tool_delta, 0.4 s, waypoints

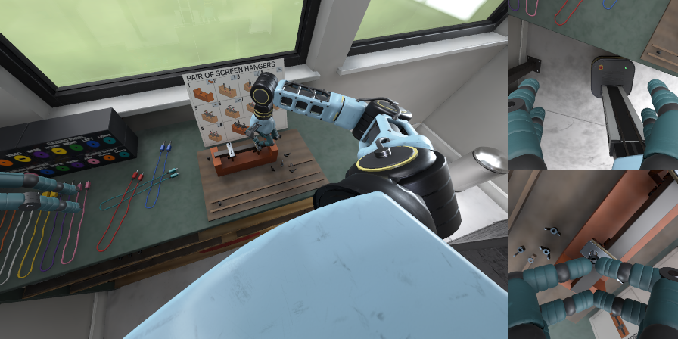R 29 508 437, 0 100 -1, -85 0 53, 2, tips 19 -9 109, 19 9 109, -19 6 107, -19 -6 107. L -342 250 62, 0 100 0, 81 0 59, 112, tips 19 66 131, 19 -66 131, -19 -66 131, -19 66 131. Base. Head -36 58. Camera 629, 0 85 52, 100 0 0

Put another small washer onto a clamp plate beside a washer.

R500500505500500500498t500504497i500493495m500497498r500504497 L500500500 B500500500
